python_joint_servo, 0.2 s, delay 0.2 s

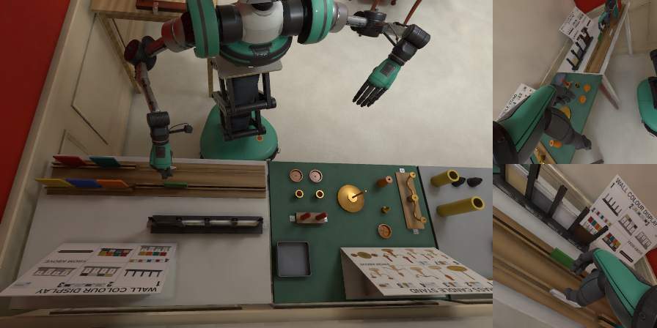R joints -27 47 28 126 38 -66 26, 392 -426 63, 2 0 -100, 97 -25 2, 34, tips 15 22 125, 24 71 126, 6 71 125, -10 40 66, -21 39 60. L joints -9 72 46 123 109 -92 -25, 346 333 308, 0 -1 -100, -58 81 -1, 90, tips 15 6 125, 21 -99 125, 4 -99 125, -12 -100 122, -28 -100 105. Torso joints 269. Base. Camera 788 -321 1083, -31 18 -93, 26 96 10
right.servo_j([-0.467, 0.812, 0.489, 2.191, 0.663, -1.146, 0.450])
right.gripper.move(0.034)
right.move_thumb(0.015, 0.022, 0.125)
right.move_index(0.024, 0.071, 0.126)
right.move_middle(0.006, 0.071, 0.125)
right.move_ring(-0.010, 0.040, 0.066)
right.move_little(-0.021, 0.039, 0.060)
left.servo_j([-0.156, 1.249, 0.810, 2.138, 1.905, -1.610, -0.438])
left.gripper.move(0.090)
left.move_thumb(0.015, 0.006, 0.125)
left.move_index(0.021, -0.099, 0.125)
left.move_middle(0.004, -0.099, 0.125)
left.move_ring(-0.012, -0.100, 0.122)
left.move_little(-0.028, -0.100, 0.105)
torso.move(0.269)
base.move(0.000, 0.000, 0.000)

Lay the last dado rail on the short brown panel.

right.servo_j([-0.554, 0.742, 0.507, 2.183, 0.639, -1.078, 0.396])
right.move_ring(-0.010, 0.040, 0.065)
left.servo_j([-0.156, 1.247, 0.811, 2.140, 1.903, -1.611, -0.438])
left.move_ring(-0.013, -0.100, 0.122)
base.move(0.000, 0.000, -0.001)
